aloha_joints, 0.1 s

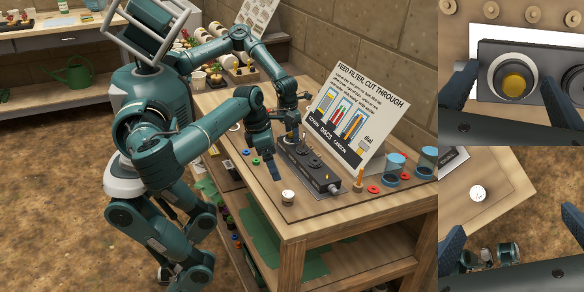R joints 140 66 -120 126 -82 81 56, 405 -267 238, 34 0 -94, 1 -100 0, 110. L joints 109 26 -120 93 -83 66 77, 518 124 84, 16 5 -99, 23 -97 -1, 73. Torso joints 336. Base. Camera 306 -1074 834, -5 83 -55, 100 3 -4
[1.900, 0.450, -2.094, 1.626, -1.457, 1.157, 1.342, 0.66, 2.441, 1.144, -2.097, 2.202, -1.428, 1.413, 0.983, 1.00, 0.336, 0.000, 0.000, 0.000]

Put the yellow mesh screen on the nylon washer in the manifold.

[1.979, 0.547, -2.086, 1.690, -1.445, 1.206, 1.324, 0.66, 2.441, 1.143, -2.097, 2.203, -1.427, 1.413, 0.985, 1.00, 0.336, 0.000, 0.000, 0.000]
